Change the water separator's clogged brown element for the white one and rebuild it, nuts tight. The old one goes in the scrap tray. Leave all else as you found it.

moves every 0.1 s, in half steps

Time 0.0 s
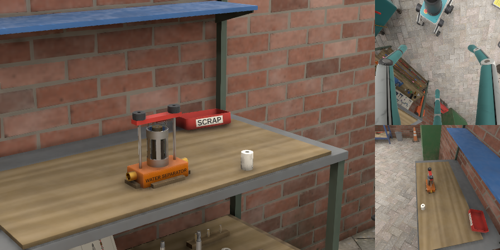C516 R631579482500600500448500415175t500404700i583548700m417548700e668522564

R501498498
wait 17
B502501500
B507502499
B514505498
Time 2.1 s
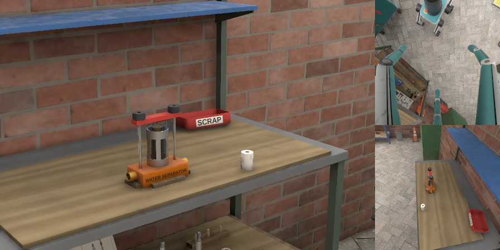C516 R630579482500600500447500415175t500404700i583548700m417548700e667522564

B521507498
B528510497
B535512496
R500500496 B541514495
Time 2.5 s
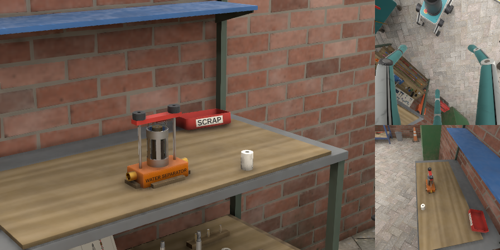C516 R617579486500600500447500415175t500404700i583548700m417548700e657522567

B547516495
B552518494
B557519494
B561520493
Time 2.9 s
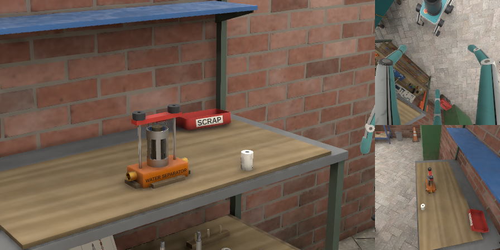C516 R594580493500600500445500416175t500404700i583548700m417548700e637522573

B565521493
B568523492
B570524492
B572524492
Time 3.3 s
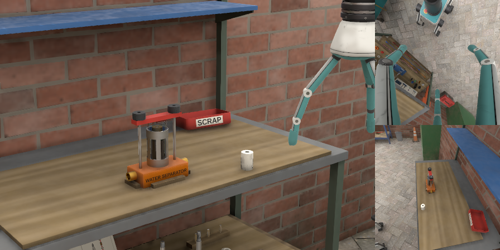C516 R566579503500600500443500418175t500404700i583548700m417548700e611522582

B573525492
B573525492
B573525491
B572524492
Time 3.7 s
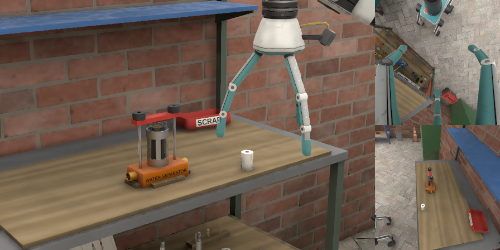C516 R535580514500600500441500419175t500404700i583548700m417548700e582522592

B571524492
B568523493
B565522493
B561520493
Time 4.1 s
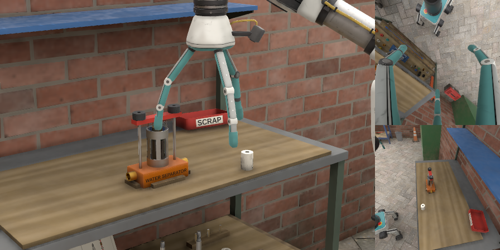C516 R507580525500600500440500420175t500404700i583548700m417548700e556522602

B557519493
B553517494
B547516495
B541514496
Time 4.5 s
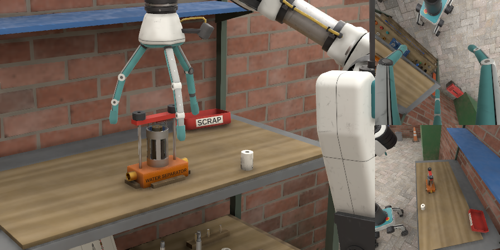C516 R486580534500600500438500421175t500404700i583548700m417548700e535522611

B535513496
B529510496
B523508497
B516505499
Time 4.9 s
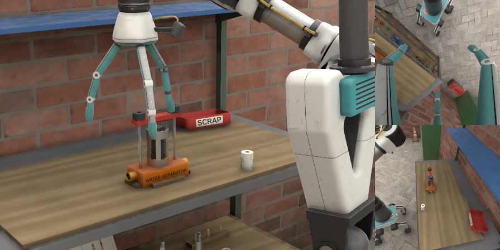C516 R475580539500600500438500422175t500404700i583548700m417548700e523522616

B508503499
hold
hold
hold
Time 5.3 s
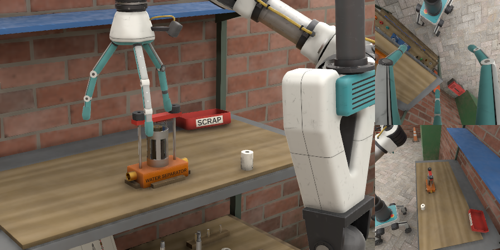C516 R474579539500600500438500422175t500404700i583548700m417548700e521522616

hold
hold
hold
R504500521500504500500t500503500i498499500m502499500
R509500549500510500500t500508500i493496500m507496500
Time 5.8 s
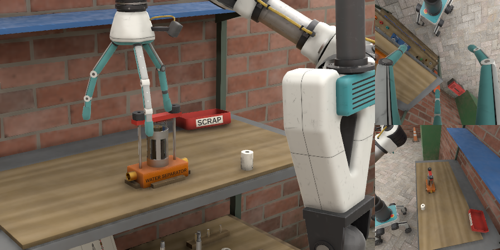C516 R474579540500600500437500422175t500405700i583548700m417548700e522522617

R515502588500532500500t500512500i490494500m510494500
R521502616500556500500t500511500i490495500m510495500
R524502634500586500500t500511500i491495500m509495500e578486602
R527504644500606500500t500511500i491495500m509495500e590478598
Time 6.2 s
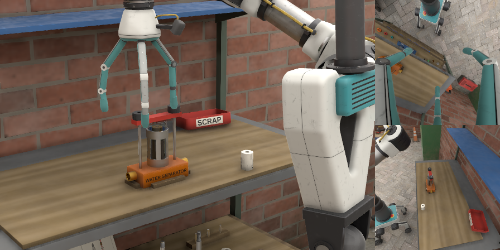C516 R477580556500600500420500441147t500420700i569540700m431540700e530522630

R526504646501620498500t500511500i491494500m509494500e599474591
R526504646501624498500t500511500i491494500m509494500
R524504645501626498500t500511500i490494500m509494500
R525504643503626499500t500511500i490495500m510495500
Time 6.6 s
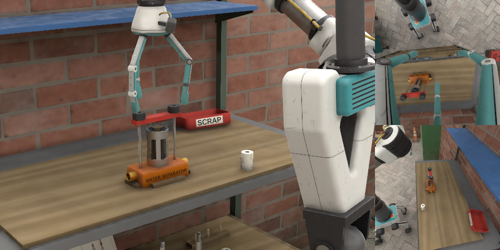C516 R481581580500600499400500504118t500436700i557533700m443533700e546518645

R525504643503626499500t500511500i490495500m510495500e599486559
R525504643503626499500t500511500i490494500m510495500e598488552
R523504643500626500500t500511500i490494500m510494500e596488545
R523506643500626500500t500512500i490494500m510494500
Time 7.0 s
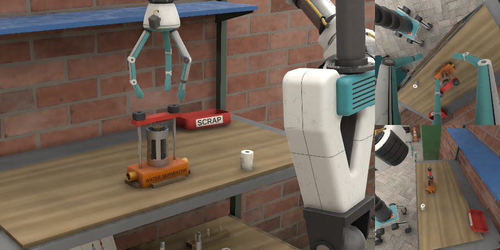C516 R485582604500600500427500568088t500451700i544525700m456526700e562516653

R522506644500626500500t500512500i490494500m510494500
R525506643503626499500t500512500i490494500m510494500
R524506645503626499500t500512500i489494500m511494500
R525508643503622499500t500506500i491495500m510494500e565504521
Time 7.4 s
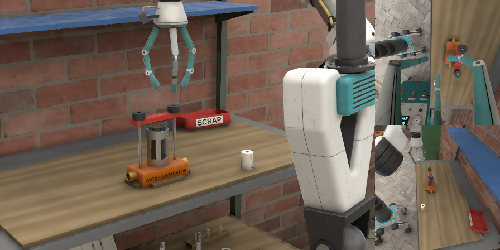C516 R489583628500600499489501599057t500467700i531518700m469518700e575516659

R523510643502612501500t500504500i495497500m505497500e559506519
R522512638502594501500t500505499i496497499m504498499
R520514618502566501500t500501500i499499500m501499500
R516514590503538499500
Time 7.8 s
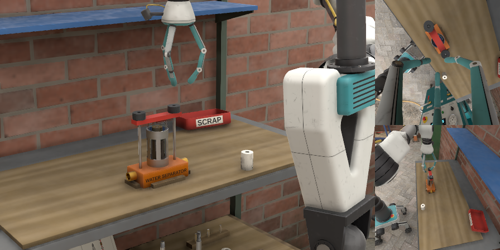C516 R492586651500600499544501590044t500473699i525514699m475514699e584518662

R509510553
R504502523503506499500
hold
hold
